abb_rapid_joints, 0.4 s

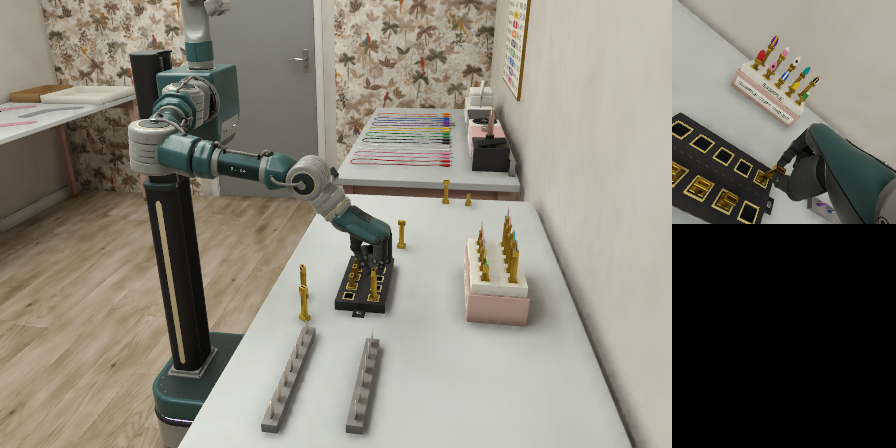R joints 80 78 -87 75 91 -41 -2, 587 -527 84, 8 -1 -100, 100 -3 8, 1, tips 15 34 124, 16 56 126, 7 44 71, -10 41 64, -21 39 57. Torso joints 666. Base. Camera 687 -1475 579, -17 91 -39, 98 17 -2
MoveAbsJ [79.9,78.1,-86.8,74.8,90.6,-41.1,-2.1], vmax, fine, tool0;
g_MoveTo 0.7;
Set_thumb [15.0,34.2,124.4];
Set_index [16.0,56.0,126.0];
Set_middle [6.7,43.8,70.6];
Set_ring [-9.9,40.6,63.5];
Set_little [-21.0,39.4,57.4];
Set_torso [666.2];
Set_base [0.0,0.0,0.0];

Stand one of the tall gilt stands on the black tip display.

MoveAbsJ [80.2,78.2,-86.4,74.7,91.2,-41.9,-3.1], vmax, fine, tool0;
g_MoveTo 5.9;
Set_thumb [14.9,30.1,124.4];
Set_index [15.0,59.6,125.8];
Set_middle [6.6,43.7,71.1];
Set_ring [-9.9,40.7,63.7];
Set_little [-20.6,39.4,57.3];
